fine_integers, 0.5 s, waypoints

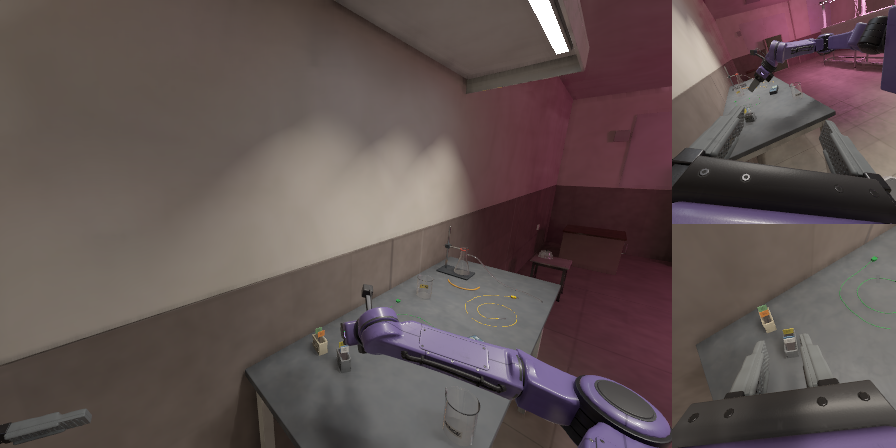R 555 -467 1054, 74 -34 -57, -41 -91 1, 40. L 518 58 1124, -25 -97 -7, -86 26 -43, 94. Base. Camera 123 -59 1487, 76 -61 -23, -63 -78 0
55532,-46749,105405,25636,-5487,13302,3968,51758,5808,112383,7650,-16544,13121,9400,0,0,0

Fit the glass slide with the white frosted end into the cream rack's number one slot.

62289,-50165,95382,25561,-5629,13425,3969,51683,5812,112427,7636,-16546,13120,9400,10,0,-1
